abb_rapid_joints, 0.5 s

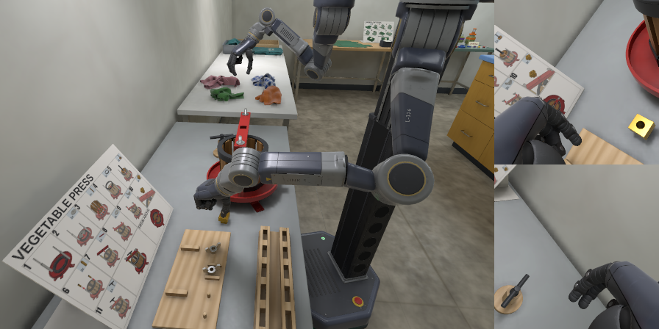R joints 106 48 -58 109 69 -92 -23, 341 -460 363, 0 0 -100, 99 12 0, 46, tips 15 16 124, 24 77 125, 7 77 125, -10 40 66, -22 39 60. L joints 53 42 -84 75 62 -50 -32, 521 153 138, -2 -3 -100, -69 72 -1, 19, tips 15 -22 124, 15 -70 126, 6 -44 74, -10 -40 66, -21 -39 60. Torso joints 712. Base. Camera 548 718 666, -17 -82 -55, -98 19 1
T_ROB_R: MoveAbsJ [106.2,48.3,-58.5,109.0,68.9,-92.3,-23.2], vmax, fine, tool0;
T_ROB_R: g_MoveTo 45.9;
T_ROB_R: Set_thumb [15.2,16.3,124.0];
T_ROB_R: Set_index [23.5,77.3,125.3];
T_ROB_R: Set_middle [6.6,77.2,125.0];
T_ROB_R: Set_ring [-9.9,40.4,66.0];
T_ROB_R: Set_little [-21.6,38.7,59.7];
T_ROB_L: MoveAbsJ [53.0,41.6,-83.8,75.1,62.4,-50.0,-31.7], vmax, fine, tool0;
T_ROB_L: g_MoveTo 19.5;
T_ROB_L: Set_thumb [15.3,-22.4,124.1];
T_ROB_L: Set_index [15.4,-70.1,125.5];
T_ROB_L: Set_middle [6.3,-43.8,74.4];
T_ROB_L: Set_ring [-9.8,-40.0,66.2];
T_ROB_L: Set_little [-21.2,-38.9,59.8];
Set_torso [711.7];
Set_base [0.0,0.0,0.0];

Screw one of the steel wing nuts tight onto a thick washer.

T_ROB_R: Set_thumb [15.3,15.6,124.0];
T_ROB_R: Set_index [23.5,77.4,125.3];
T_ROB_R: Set_middle [6.5,77.2,125.0];
T_ROB_R: Set_ring [-10.0,40.4,65.6];
T_ROB_R: Set_little [-21.4,38.6,59.7];
T_ROB_L: MoveAbsJ [46.3,41.9,-78.7,55.5,77.9,-48.3,-61.1], vmax, fine, tool0;
T_ROB_L: g_MoveTo 18.0;
T_ROB_L: Set_thumb [15.3,-23.5,123.8];
T_ROB_L: Set_index [15.5,-69.6,125.1];
T_ROB_L: Set_middle [6.3,-43.7,74.5];
T_ROB_L: Set_ring [-10.0,-40.6,65.9];
T_ROB_L: Set_little [-21.5,-39.0,59.7];
